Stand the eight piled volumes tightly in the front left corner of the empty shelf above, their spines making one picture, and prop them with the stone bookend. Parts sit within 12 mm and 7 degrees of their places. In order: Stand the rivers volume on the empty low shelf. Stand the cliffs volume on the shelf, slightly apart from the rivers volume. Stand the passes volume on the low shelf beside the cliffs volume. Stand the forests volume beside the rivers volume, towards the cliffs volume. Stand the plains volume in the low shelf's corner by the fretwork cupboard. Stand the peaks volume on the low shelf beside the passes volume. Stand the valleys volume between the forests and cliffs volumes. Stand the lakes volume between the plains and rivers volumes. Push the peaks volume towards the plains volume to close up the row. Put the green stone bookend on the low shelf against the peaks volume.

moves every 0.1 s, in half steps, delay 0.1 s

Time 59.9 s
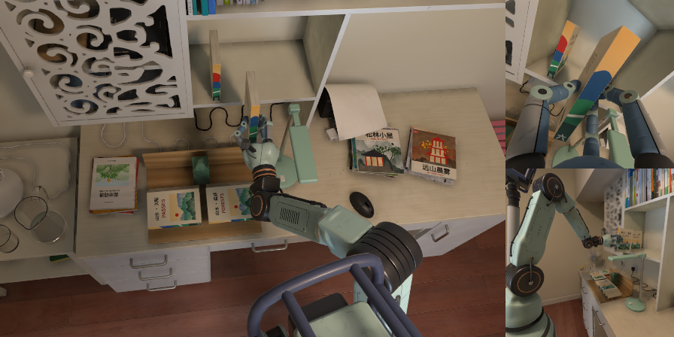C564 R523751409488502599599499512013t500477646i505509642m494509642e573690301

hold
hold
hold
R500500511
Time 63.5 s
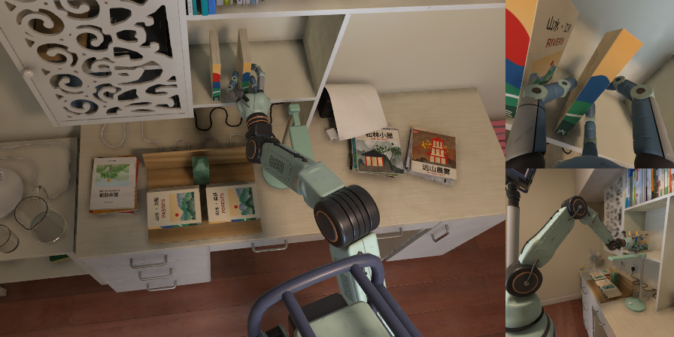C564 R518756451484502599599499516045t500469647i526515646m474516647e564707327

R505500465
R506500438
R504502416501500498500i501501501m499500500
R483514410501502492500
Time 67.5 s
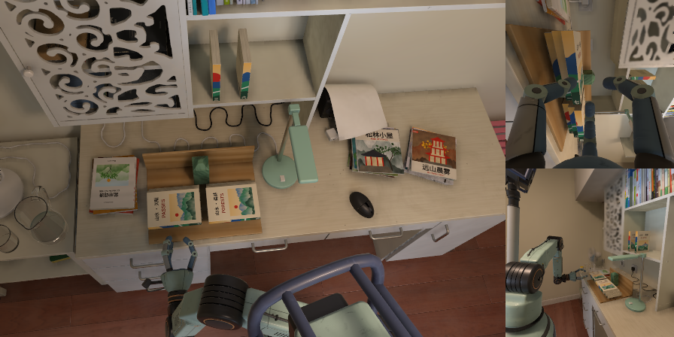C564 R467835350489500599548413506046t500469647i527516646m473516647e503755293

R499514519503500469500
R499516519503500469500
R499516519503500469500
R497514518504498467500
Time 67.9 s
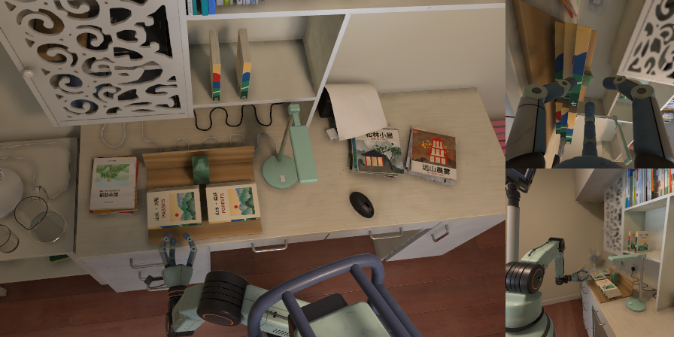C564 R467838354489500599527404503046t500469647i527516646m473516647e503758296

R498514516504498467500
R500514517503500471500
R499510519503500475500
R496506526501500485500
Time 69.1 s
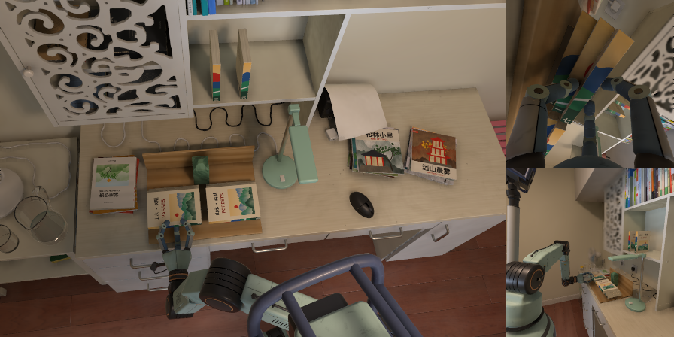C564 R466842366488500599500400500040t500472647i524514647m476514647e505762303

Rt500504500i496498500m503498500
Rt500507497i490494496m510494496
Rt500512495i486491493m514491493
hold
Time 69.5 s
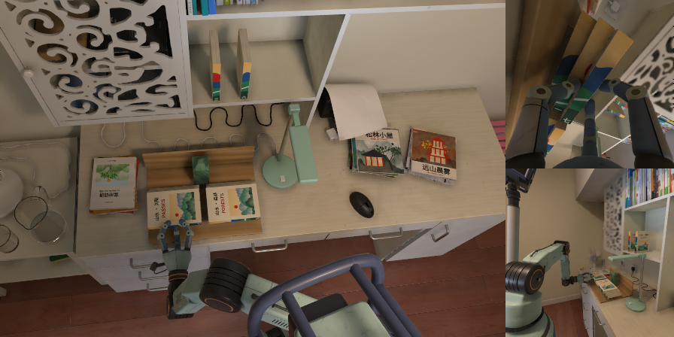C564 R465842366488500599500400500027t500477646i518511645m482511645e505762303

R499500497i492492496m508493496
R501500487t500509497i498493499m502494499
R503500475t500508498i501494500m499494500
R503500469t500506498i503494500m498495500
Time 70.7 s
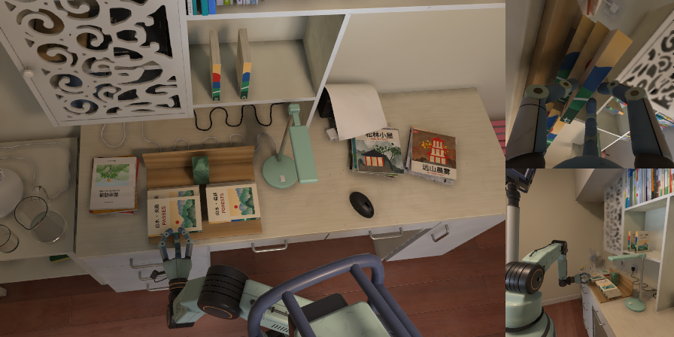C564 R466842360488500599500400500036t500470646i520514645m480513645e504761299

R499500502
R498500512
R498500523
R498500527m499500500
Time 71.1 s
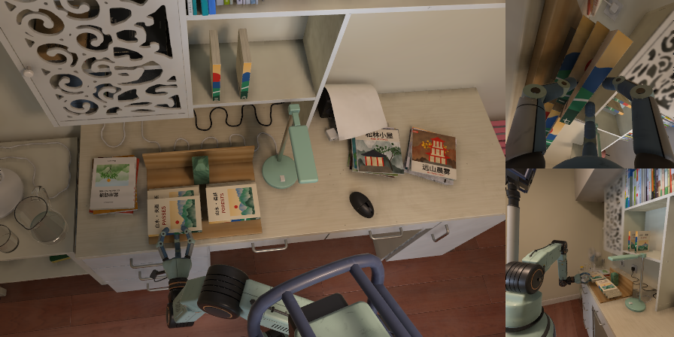C564 R466842361489500599500400500045t500469646i526515647m474516646e504762301

R497500525
R498502516i501500500
hold
hold
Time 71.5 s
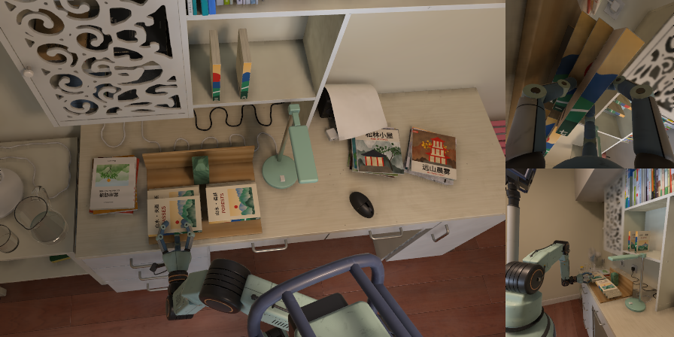C564 R466842366489500599500400500045t500469646i526515647m473516646e505762303

Rt500505500i495497500m505497500
Rt500511500i489494500m510494500
Rt500511500m510494500
Rt500512500i489494500m510494500
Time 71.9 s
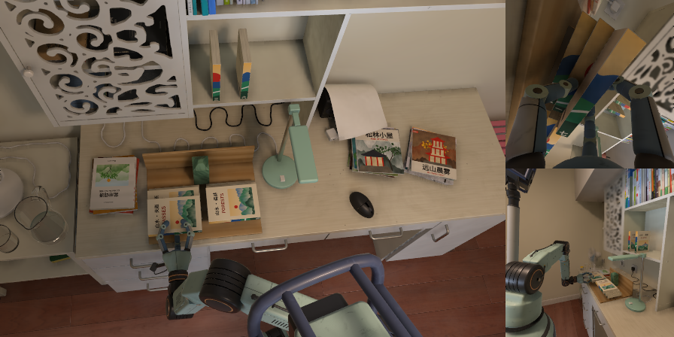C564 R465842366488500599500400500037t500473646i523513647m477514647e505762303

Rt500504498i494496497m505496497
Rt500515492i482488488m517489489
Rt500525484i473481477m527482478
Rt500527483i474480478m527481478
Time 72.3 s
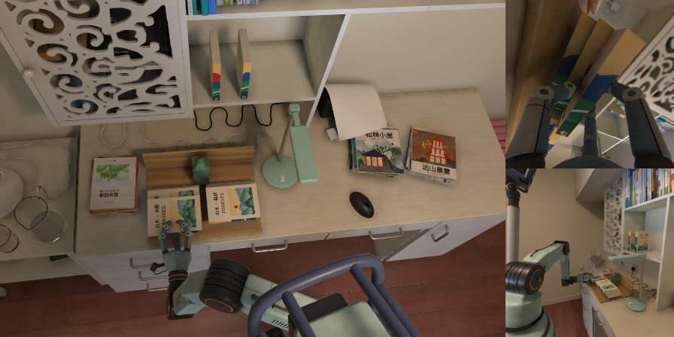C564 R465842366488500599500400500024t500478647i515511646m485511646e505762303

Rt500530483i481480484m520481484
Rt500530483i486480487m514480487
Rt500528484i487479487
Rt500529484m513479487
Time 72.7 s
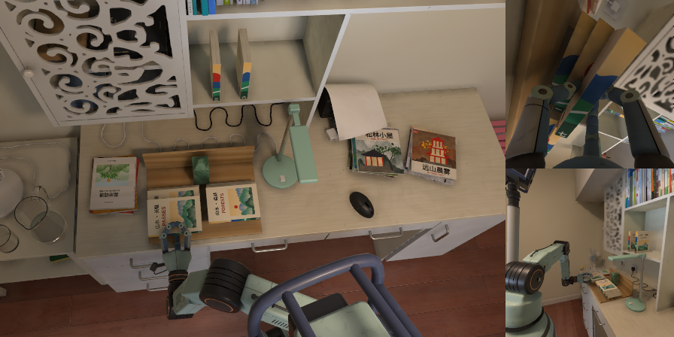C564 R465842366488500599500400500014t500478646i506510642m494510641e505762303

hold
Ri488478487m512479487
hold
Rt500530483i489477488m510478488
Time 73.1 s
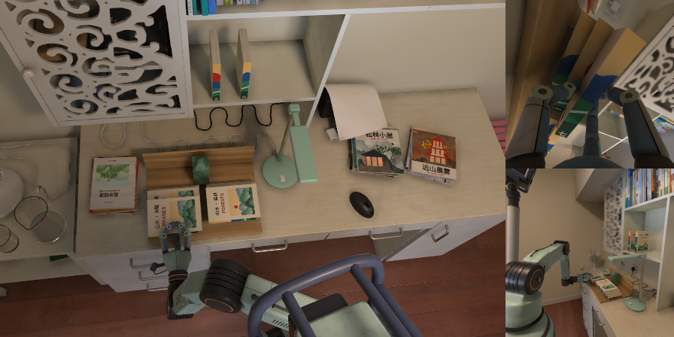C564 R465842366488500599500400500014t500478646i506510642m494509642e505762303

R500500500
Rt500530482i491477488m509478488
hold
Rt500531482i492477488m508477488
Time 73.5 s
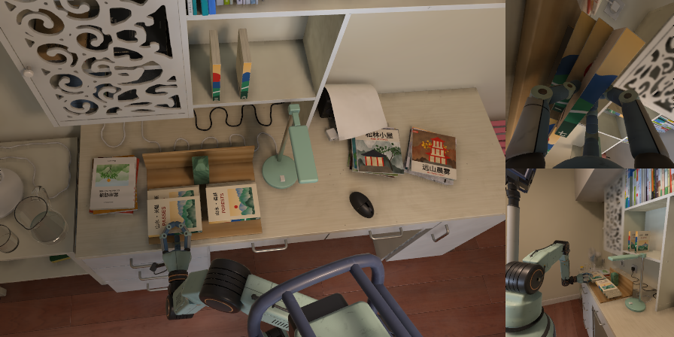C564 R465842366488500599500400500013t500478646i506509642m494509642e505762303

R500494500i493476489m507477489
R499480497
R503458497t500532481i494476489m506477489
R508436501501500503500i495477489m505478490
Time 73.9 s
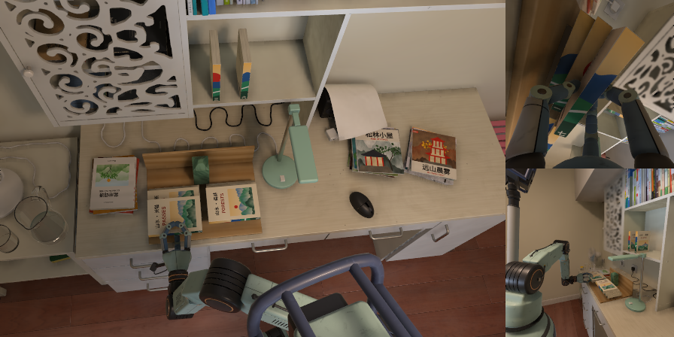C564 R465839365488500599500400500013t500476646i506508643m493508642e505758302

R517424511499500513500
R526424521499500525500i496477490m504477490
R535422531498502533500
R540426537497502535500
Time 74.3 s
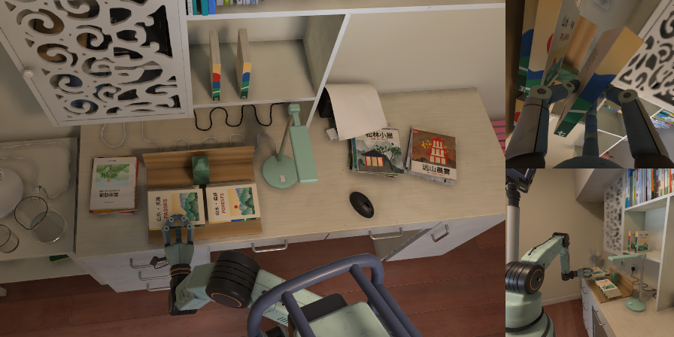C564 R470824368488500599512401502013t500476646i506508643m493507642e512742305

R542426542497500537500
R542426542497500537500
R544426542497502535500
R544426541497502535500
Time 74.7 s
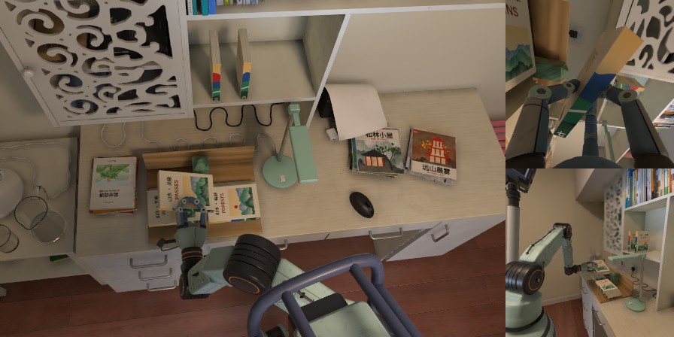C564 R479808377488500599539408505013t500476646i506507643m493507642e522727309

R543426540497500537500
R543426540497500537500t500534480i497477491m504478491
R543426540499502536500
R544426541499502536500
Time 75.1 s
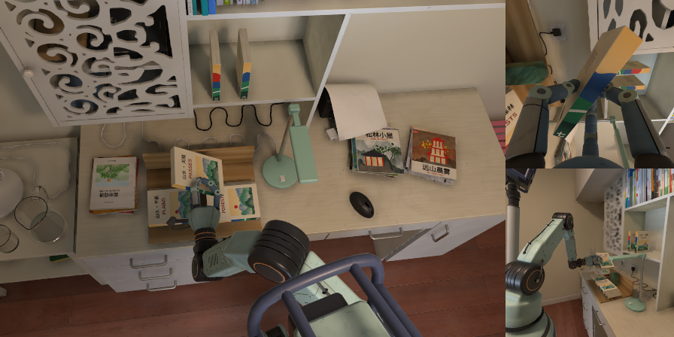C564 R489792386488501599562422508013t500476646i507507643m493507642e535714311

R545430539497500537500
R546434537497500537500
R547438535497502537500
R547440535497502537500
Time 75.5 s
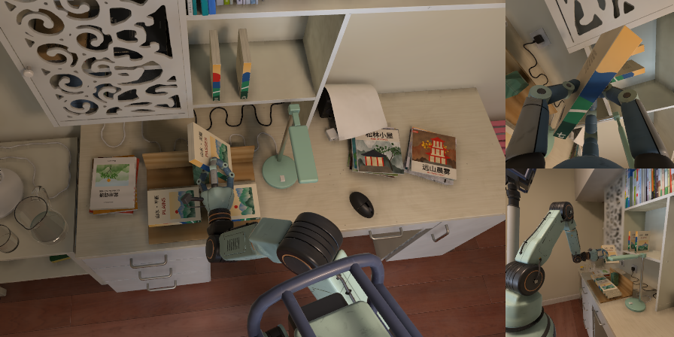C564 R497779393488500599579439509013t500476646i507507643m493507642e546706311

R549442534497500535500t500534479
R557438535499500536500
R564438535496500537500
R568440535497500537500
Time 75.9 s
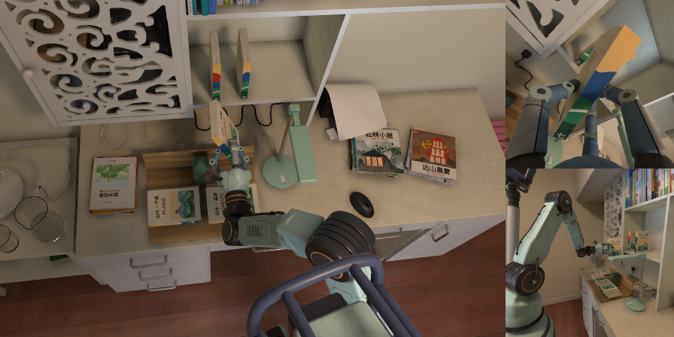C564 R509766401489500599592463511013t500476646i507507643m493507642e558698308

R573444534497500535500
R570452529498502533500
R560462523498502527500
R541474516499500519500
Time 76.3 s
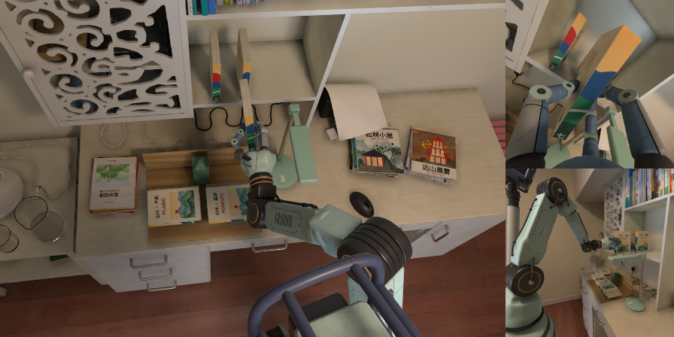C564 R525753409489500599599492511013t500476646i507508643m493507642e573691302

R522486509500500511500
hold
hold
hold
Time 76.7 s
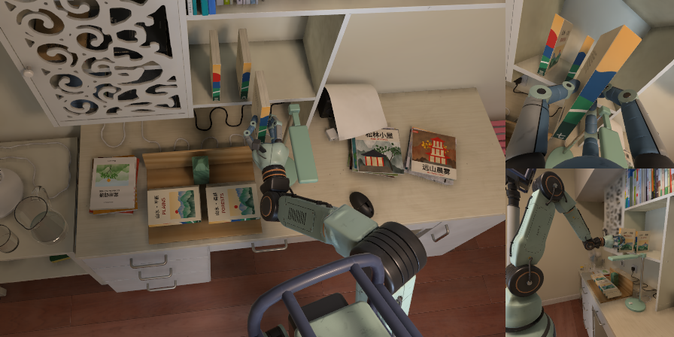C564 R530751410488500599599499512013t500476646i507507643m493507642e575690301

hold
hold
hold
hold
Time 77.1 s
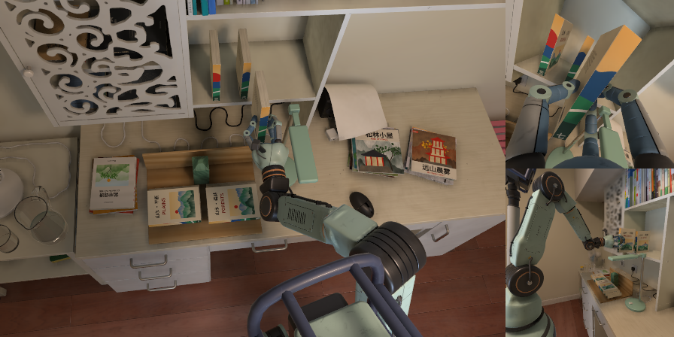C564 R530751410489500599599499511013t500476646i507507643m493507642e575690301

hold
hold
hold
hold
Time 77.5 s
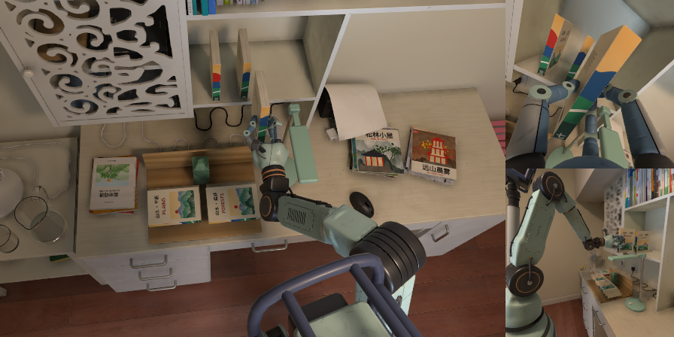C564 R530751410489500599599499511013t500476646i507507643m493507642e575690301

hold
hold
hold
hold
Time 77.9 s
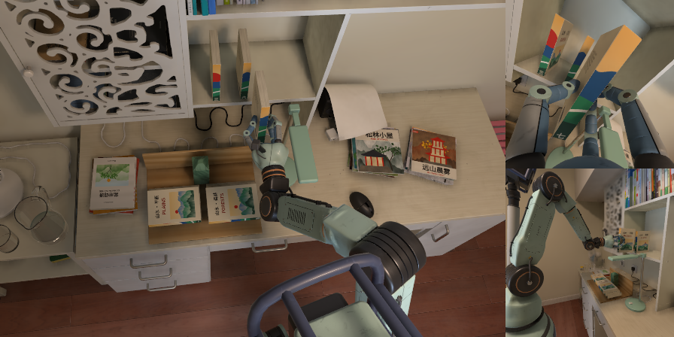C564 R530751410489500599599499511013t500476646i507507643m493507642e575690301

hold
hold
hold
hold
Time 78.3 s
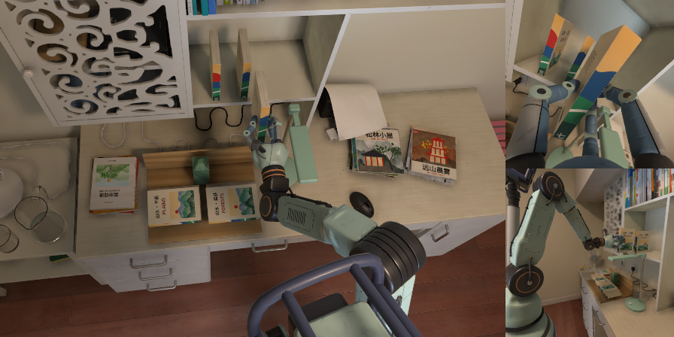C564 R530751410489500599599499511013t500476646i507507643m493507642e575690301

R502500501
R503502508
R502506518
R501506526500498500500
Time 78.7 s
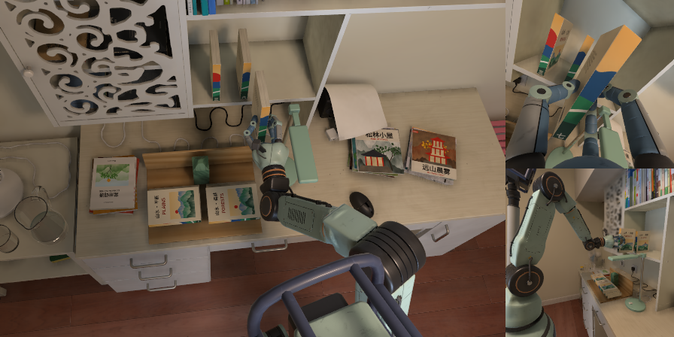C564 R530752411489500599599499511013t500476646i507507643m493507642e574691302

R499506532
R497504542
R495502552
R493500557
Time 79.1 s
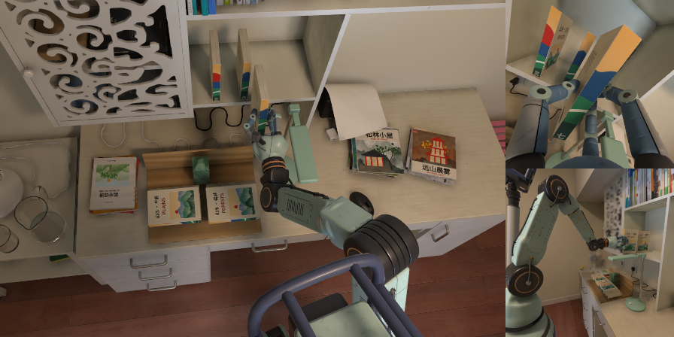C564 R529753420488500599599498512013t500476646i507507643m493507642e572693308

R492498561
R491498567
R490500567
R492506555
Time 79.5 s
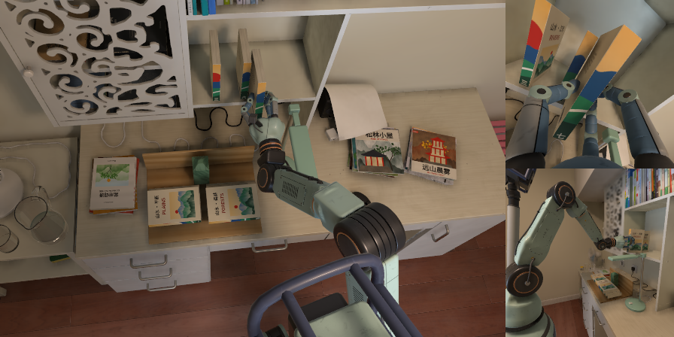C564 R528753434488500599599498512013t500476646i507508643m493507642e569698316

R495512536t500533480i498478491m502479492
R497516518502498501500t500531483i500480493m500481494
R500516504500496500500t500523488i498488495m502489496
R500512500t500508497i499496499m501496499
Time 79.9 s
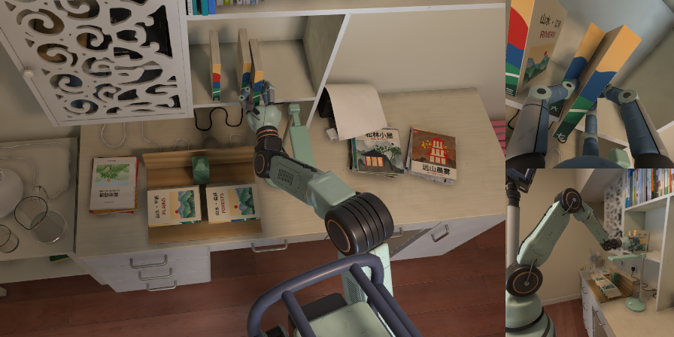C564 R526756441487500599599498513014t500476646i507508643m493507642e567701321

R500506500t500499500i501500500m499500500
Rt500497500i503501501m497501500
Rt500495499i505502500m495502500
Rt500491499i518507502m484507502
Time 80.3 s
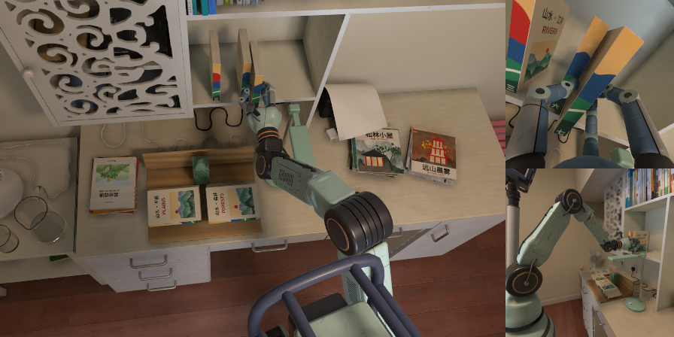C564 R527757441486500599599498514018t500473647i508509643m492509643e567701321

Rt500492500i519507503m483507503
Rt500498501i514505503m487505503
R501500498t500503501m493502502
R501500485
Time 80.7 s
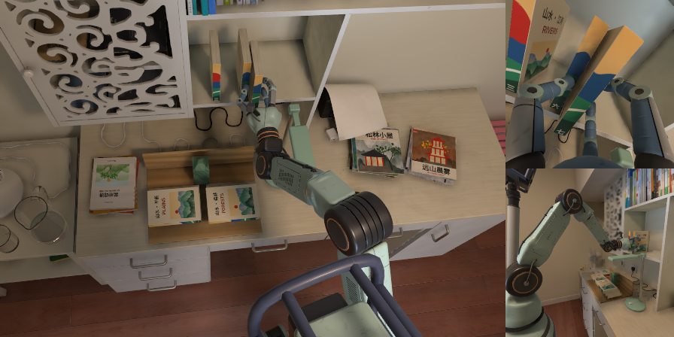C564 R526757441486500599599498514045t500466647i525515646m476515646e567701321

R503500471
R505498453
R509498443i501500500
R512496457496506500500
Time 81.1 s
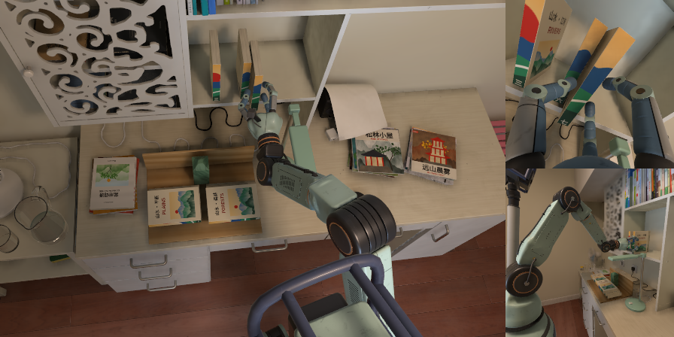C564 R527757433486500599599498514044t500469647i526515646m474515646e569698315

R515494482489514500500
R517492496485518501500
R517492500485518501500
R513492505487514501500
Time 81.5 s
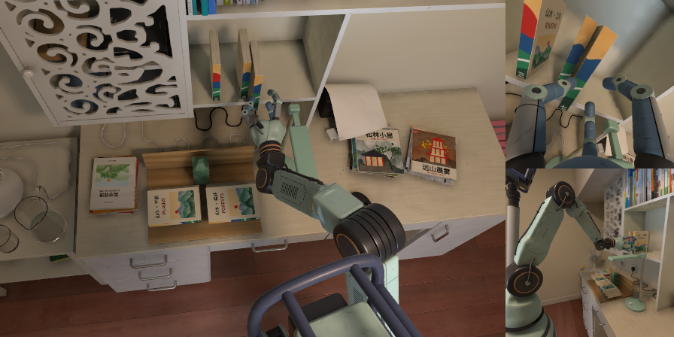C564 R531756429496508600600500504045t500469647i526515646m474515646e570695311

R508494512489512500500
R504498523
R499500532
R496500537
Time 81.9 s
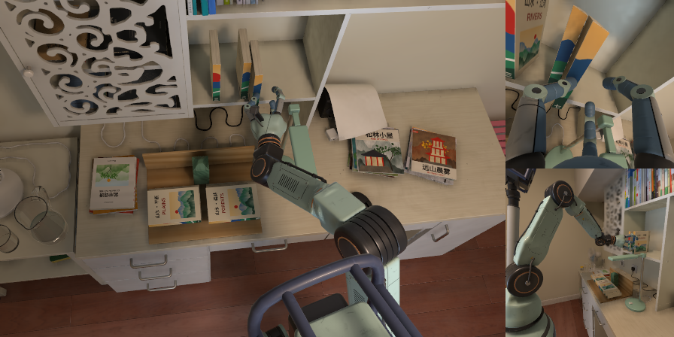C564 R533755432502514599600500498044t500470647i526515646m474515646e569696312

R495502536
R496502533
R498500527
R500500517
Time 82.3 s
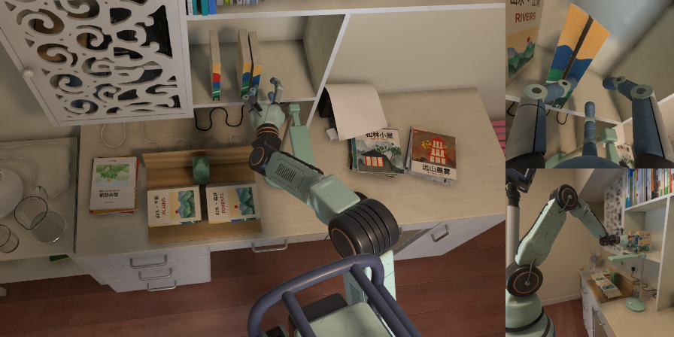C564 R532755439503514599600500497044t500470647i526515646m474515646e568698316

R500500506
hold
hold
hold
